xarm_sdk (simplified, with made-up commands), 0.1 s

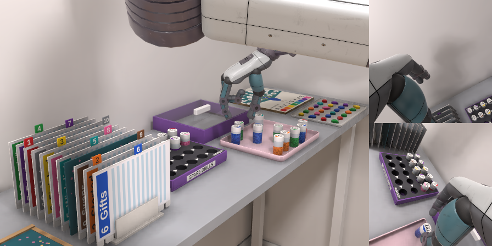R 771 -270 899, 1 0 -100, 78 62 0, 24, tips 21 27 153, 22 89 155, 9 54 93. L 832 66 1324, 0 0 -100, -100 0 0, 119, tips 22 14 152, 30 -130 154, 6 -130 154. Camera 145 890 1325, 54 -78 -33, -82 -57 0
right.set_servo_cartesian([771.2, -269.7, 899.2, 179.7, 0.4, 128.5])
right.set_gripper_position(170)
right.move_thumb(21.3, 27.2, 153.1)
right.move_index(22.1, 88.7, 154.6)
right.move_middle(8.9, 54.1, 92.8)
left.set_servo_cartesian([831.6, 66.2, 1324.4, 180.0, -0.1, -90.0])
left.set_gripper_position(850)
left.move_thumb(21.5, 13.5, 151.9)
left.move_index(29.9, -129.6, 153.6)
left.move_middle(5.8, -130.2, 154.5)

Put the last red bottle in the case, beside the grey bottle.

right.set_servo_cartesian([738.5, -313.9, 899.7, 180.0, 0.4, 127.8])
right.set_gripper_position(171)
right.move_thumb(21.4, 27.0, 153.1)
right.move_index(21.9, 88.3, 154.5)
right.move_middle(8.8, 54.7, 92.4)
left.set_servo_cartesian([831.3, 65.7, 1325.2, 180.0, 0.0, -90.0])
